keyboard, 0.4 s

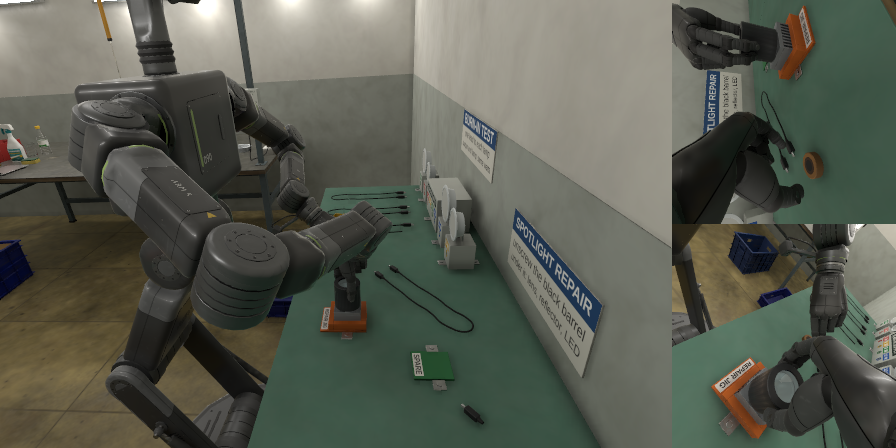R -5 493 719, -1 100 -1, -26 1 97, 53, tips 16 14 124, 24 81 125, 7 82 125, -10 41 58, -22 41 53. L 1 532 933, 57 79 24, -40 0 92, 34, tips 15 -13 124, 15 -80 126, 7 -44 75, -10 -40 66, -21 -39 59. Base. Camera 587, -3 42 91, 100 6 0

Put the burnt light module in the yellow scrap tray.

R> w1 e38 x16 thumb 1 3 -1 index 0 -1 -1 ring -1 1 -1 little 0 1 -1
